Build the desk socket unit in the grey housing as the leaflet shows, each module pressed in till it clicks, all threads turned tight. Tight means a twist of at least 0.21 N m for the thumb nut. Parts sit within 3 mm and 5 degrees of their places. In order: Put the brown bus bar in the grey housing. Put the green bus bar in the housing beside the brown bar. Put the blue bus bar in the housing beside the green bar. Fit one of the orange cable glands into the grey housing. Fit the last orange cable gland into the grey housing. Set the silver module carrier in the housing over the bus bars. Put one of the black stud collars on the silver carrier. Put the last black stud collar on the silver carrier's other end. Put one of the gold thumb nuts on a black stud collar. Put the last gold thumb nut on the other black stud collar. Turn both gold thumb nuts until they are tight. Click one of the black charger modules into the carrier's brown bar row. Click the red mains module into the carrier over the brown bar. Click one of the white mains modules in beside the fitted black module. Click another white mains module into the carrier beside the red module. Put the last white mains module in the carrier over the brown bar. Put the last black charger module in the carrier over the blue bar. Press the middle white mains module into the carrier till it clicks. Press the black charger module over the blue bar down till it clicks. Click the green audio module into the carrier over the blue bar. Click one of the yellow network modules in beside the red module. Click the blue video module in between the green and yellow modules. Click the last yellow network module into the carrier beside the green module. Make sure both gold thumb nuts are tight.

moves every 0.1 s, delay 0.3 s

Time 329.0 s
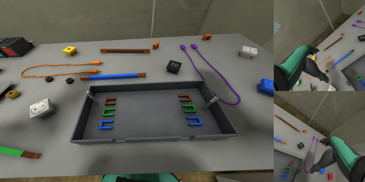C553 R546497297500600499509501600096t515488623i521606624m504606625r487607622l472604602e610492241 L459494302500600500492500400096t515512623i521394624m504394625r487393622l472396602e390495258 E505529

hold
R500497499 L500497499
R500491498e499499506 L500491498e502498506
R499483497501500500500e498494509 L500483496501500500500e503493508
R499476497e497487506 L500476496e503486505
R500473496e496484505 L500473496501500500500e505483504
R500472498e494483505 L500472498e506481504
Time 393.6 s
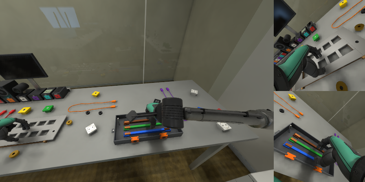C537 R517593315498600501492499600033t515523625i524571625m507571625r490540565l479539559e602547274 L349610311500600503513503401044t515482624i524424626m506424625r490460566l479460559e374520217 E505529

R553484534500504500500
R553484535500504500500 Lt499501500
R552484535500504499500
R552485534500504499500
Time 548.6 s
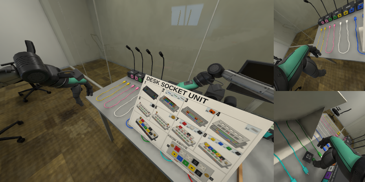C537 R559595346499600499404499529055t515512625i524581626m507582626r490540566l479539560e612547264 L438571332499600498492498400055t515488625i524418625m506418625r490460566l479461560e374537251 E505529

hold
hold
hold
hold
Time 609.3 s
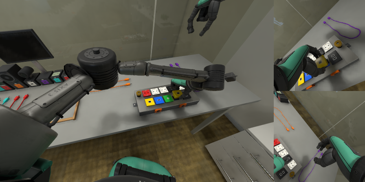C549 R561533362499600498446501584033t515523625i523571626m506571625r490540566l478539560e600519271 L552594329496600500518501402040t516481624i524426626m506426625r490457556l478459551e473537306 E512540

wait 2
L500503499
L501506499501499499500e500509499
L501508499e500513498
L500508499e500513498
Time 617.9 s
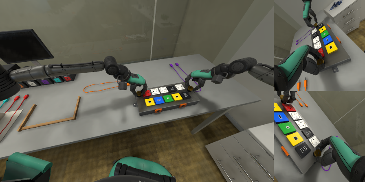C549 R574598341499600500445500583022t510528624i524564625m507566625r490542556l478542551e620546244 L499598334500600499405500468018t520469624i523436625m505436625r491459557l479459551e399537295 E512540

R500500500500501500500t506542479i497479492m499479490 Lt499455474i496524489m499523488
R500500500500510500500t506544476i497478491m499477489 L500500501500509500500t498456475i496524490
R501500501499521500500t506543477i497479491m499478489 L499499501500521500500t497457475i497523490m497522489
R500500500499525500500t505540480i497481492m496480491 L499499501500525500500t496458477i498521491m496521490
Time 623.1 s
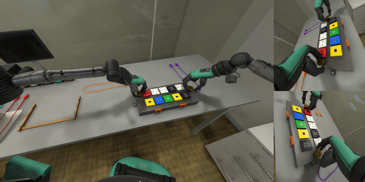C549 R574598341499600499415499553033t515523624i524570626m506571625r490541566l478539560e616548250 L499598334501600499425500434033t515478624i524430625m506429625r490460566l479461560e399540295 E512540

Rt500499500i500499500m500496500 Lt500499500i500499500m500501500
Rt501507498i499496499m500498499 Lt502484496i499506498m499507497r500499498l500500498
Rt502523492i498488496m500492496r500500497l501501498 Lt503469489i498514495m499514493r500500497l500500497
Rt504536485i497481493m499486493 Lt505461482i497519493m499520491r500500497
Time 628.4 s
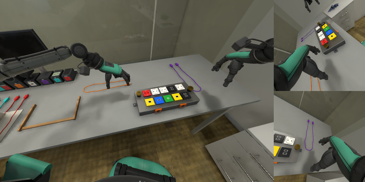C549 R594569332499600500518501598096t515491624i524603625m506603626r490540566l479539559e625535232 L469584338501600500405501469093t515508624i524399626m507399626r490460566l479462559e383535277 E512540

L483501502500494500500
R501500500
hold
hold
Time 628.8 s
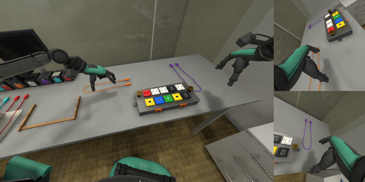C549 R595567332500600499521501598096t515488623i524604625m506606625r490540566l479539559e625535231 L451587340501600499415500447096t515512623i524396625m507393626r490460566l478461559e377533264 E512540

L500500500
hold
hold
R500500500
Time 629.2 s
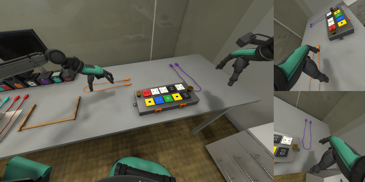C549 R595568332500600499521501598096t515488623i524604625m506606625r490540566l479539559e625534231 L449587340500600499416500445096t515512623i524396625m507393626r490460566l478461559e376533263 E512540

hold
hold
hold
hold
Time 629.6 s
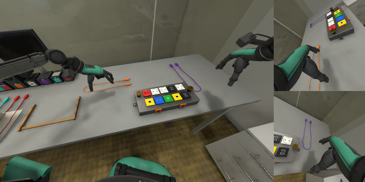C549 R595568332500600499521501598096t515488623i524604625m506606625r490540566l479539559e625535231 L449587340500600499416500445096t515512623i524396625m507393626r490460566l478461559e376533263 E512540

hold
hold
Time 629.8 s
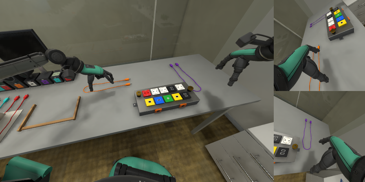C549 R595568332500600499521501598096t515488623i524604625m506606625r490540566l479539559e625535231 L449587340500600499416500445096t515512623i524396625m507393626r490460566l478461559e376533263 E512540

hold
hold
hold
hold
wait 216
done
